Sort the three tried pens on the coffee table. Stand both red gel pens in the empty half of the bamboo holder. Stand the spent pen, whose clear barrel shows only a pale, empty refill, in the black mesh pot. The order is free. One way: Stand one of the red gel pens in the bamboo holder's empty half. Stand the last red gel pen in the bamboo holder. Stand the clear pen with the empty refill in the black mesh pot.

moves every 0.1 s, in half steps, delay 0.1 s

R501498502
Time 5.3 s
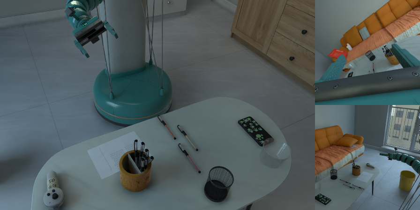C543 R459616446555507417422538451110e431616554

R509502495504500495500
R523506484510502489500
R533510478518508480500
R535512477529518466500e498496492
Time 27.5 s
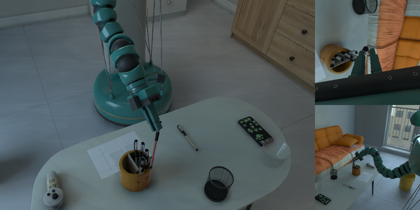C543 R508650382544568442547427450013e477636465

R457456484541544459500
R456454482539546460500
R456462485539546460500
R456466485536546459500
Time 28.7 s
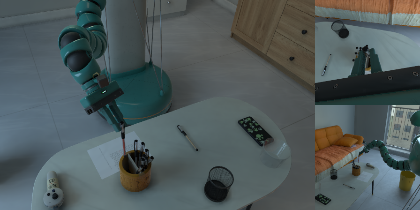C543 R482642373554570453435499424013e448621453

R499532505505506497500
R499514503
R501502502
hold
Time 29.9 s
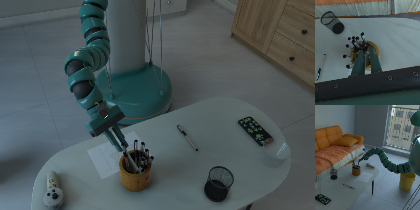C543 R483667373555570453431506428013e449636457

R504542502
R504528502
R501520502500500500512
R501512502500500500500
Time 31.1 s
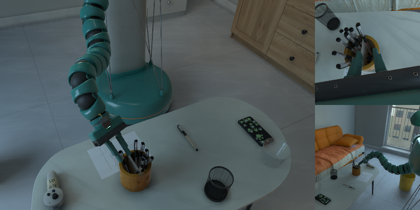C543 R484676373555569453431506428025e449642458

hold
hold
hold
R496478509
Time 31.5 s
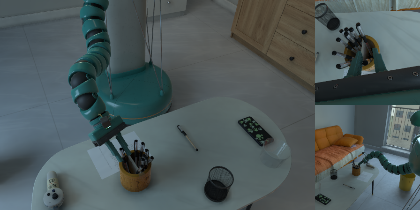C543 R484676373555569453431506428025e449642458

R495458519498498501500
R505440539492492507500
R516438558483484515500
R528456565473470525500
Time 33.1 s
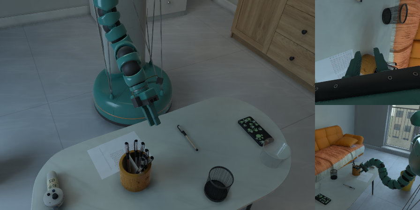C543 R510677412542573446555432451030e480659492

R550528544470450546500
R548532545472450547500
R548532545473450549500
R550530544473448549500e482518513
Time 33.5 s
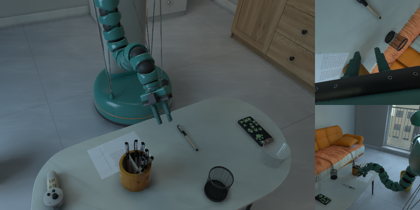C543 R520683421537574443586450491034e479665499

R550530544474448546500
R549532543476450545500
R545534540479454543500
R543540537483466534500
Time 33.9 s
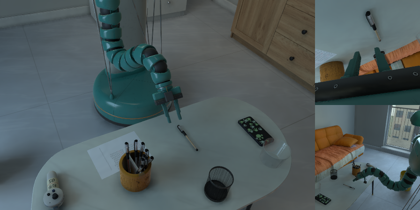C543 R530690430532575442594484532034e476669501

R539542533489476521500
R528536523495488510500
R516528511
R505516504
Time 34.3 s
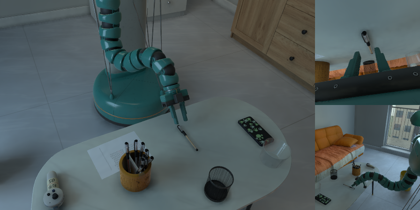C543 R537698435530575441589500546034e477671504

R501506502
R501498502500500500500
R501498502
R500500500
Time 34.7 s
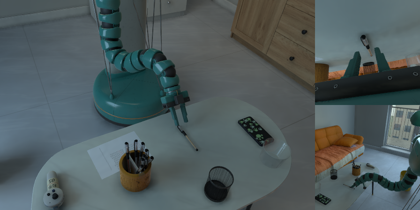C543 R538700436530575442589500546034e478672504

R501512497
R503522493
R505526492500498500500
R504524495
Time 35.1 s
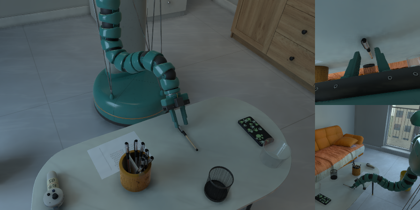C543 R538703434530576442589500546034e478673504

R502520499
R501514502500500500475
R501508502
hold
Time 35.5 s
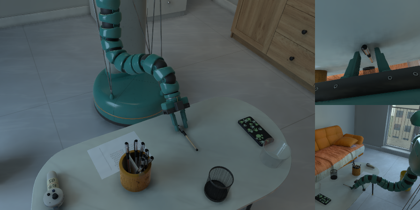C543 R538707434530576442589500546030e478674504

hold
R500498500
hold
hold
R501498502500500500490
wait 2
R505482492
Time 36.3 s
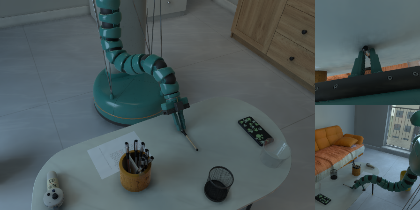C543 R538707434530576442589500546013e477674505

R509462480499502498500
R515438463504510491500
R516426446512522481500
R518416433522534470500
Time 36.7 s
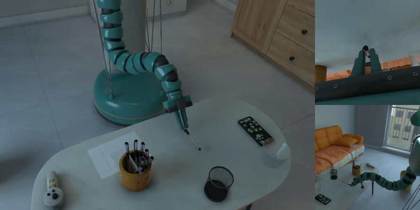C543 R540699428531576442591495542013e481671501

R516418430530544465500
R515422432536550467500
R513430436541550471500
R510436443544552476500
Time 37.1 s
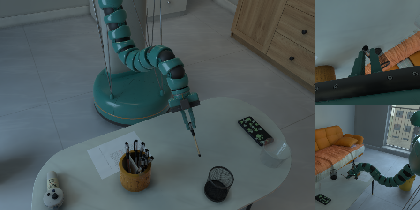C543 R544683413532581450594467506013e493658487

R509436445543552479500
R508440448542554481500
R508442448540558481500
R509444450532560476500
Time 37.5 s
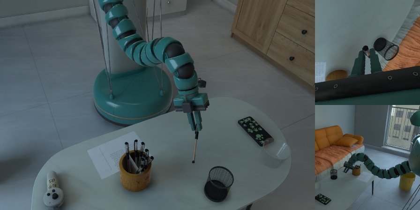C543 R546670401528590466581459459013e501637469

R510446452526560473500
R512450453519560465500
R511456456515558458500
R510464459512556453500
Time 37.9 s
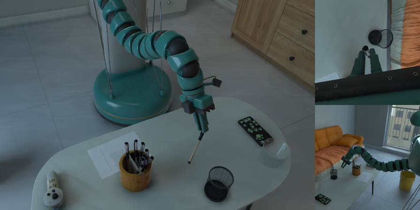C543 R548659391534589469545456422013e501621456

R512468462510554452500
R516472465511552449500
R516476465513548448500
R516478465516546446500
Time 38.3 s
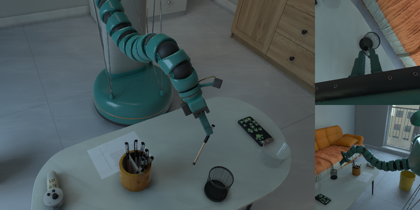C543 R551653382549578461496457410013e495622453

R518478464518544445500
R519480463523542449500
R521480462526536454500
R524486458525528464500
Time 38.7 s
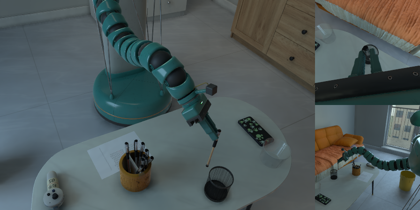C543 R555649374562564454456481412013e490624451

R525496457519520474500e499462463
R520506467511512487500
R512514481
R504508491499502498500
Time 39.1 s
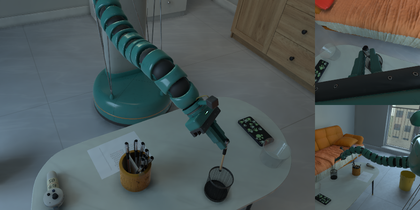C543 R559649366566560454443500418013e489617444

hold
hold
hold
hold
hold
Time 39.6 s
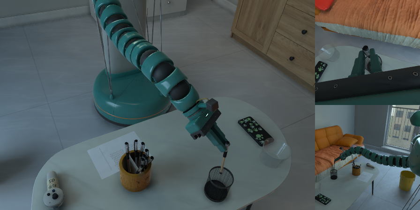C543 R559650365566559454443500418013e489616444

R501502502
R501514502e501510497
R501528502e501526497
R502542503e499540498
R502550503e499546498
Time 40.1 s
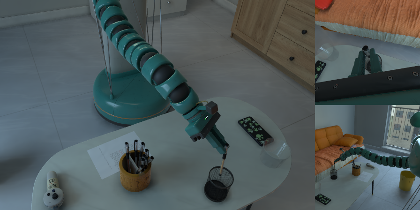C543 R560654365566559454443500418013e489619443

R499552503e499548498
R498544501e501542497
R498532501500500500500e501534497
R501530502e501530497
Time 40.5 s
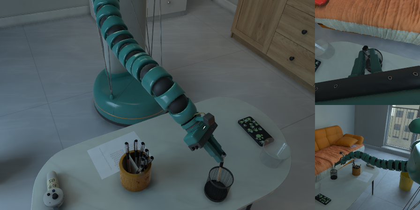C543 R560665365566559454443500418013e489629444

R502532503e501532497
R502532503e501534497
R501534502e501536497
R501536502e501536497
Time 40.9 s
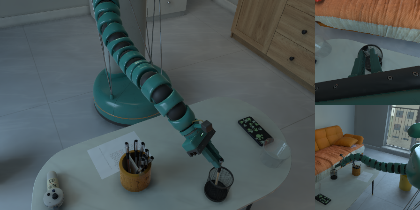C543 R560672365566559454443500418013e489636444

R501530502e499534498
R499516503e499524498
Re500510496
hold
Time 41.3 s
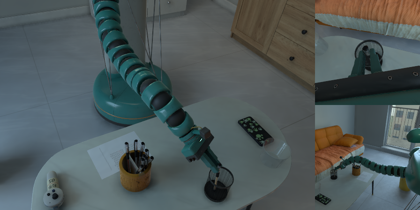C543 R560678366566559454443500418013e489644444

R501498502
hold
R501498502500500500512
hold
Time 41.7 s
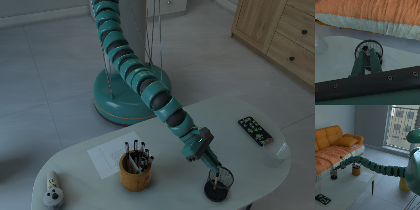C543 R560678365566559454443500418013e489644443

hold
hold
hold
R498490504
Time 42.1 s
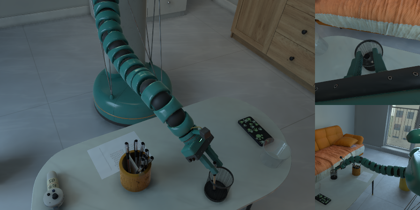C543 R560678365566559454443500418025e489643443

R491474508
R483454515
R476434519500500500512
R468424524
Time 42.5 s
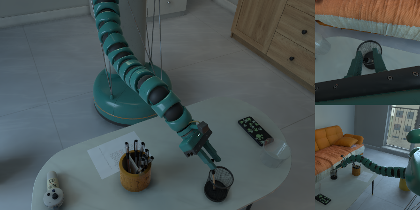C543 R557672367566559454443500418025e488645445

R463426527500500500523
R464436529
R467446527500498500516
R473458521
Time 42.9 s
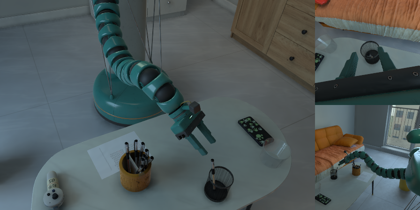C543 R549658373566559454443500418057e485644447

R479472515
R487484510
hold
R501498502
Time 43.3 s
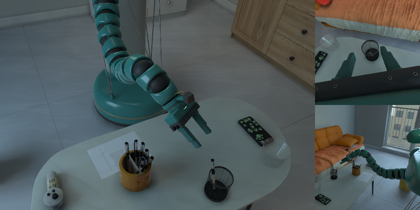C543 R545653375566559454443500418060e482643448

hold
hold
hold
hold
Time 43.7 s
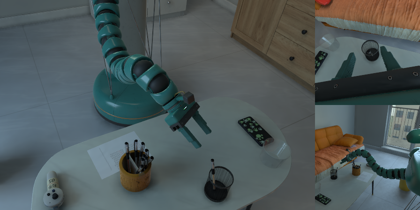C543 R545653375566559455444500417060e482643448

hold
hold
hold
hold
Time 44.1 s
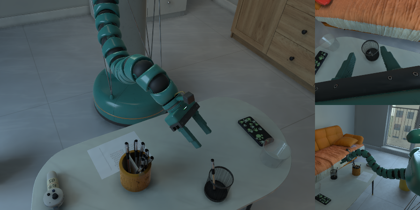C543 R545653375566559455444500417060e482643448

done
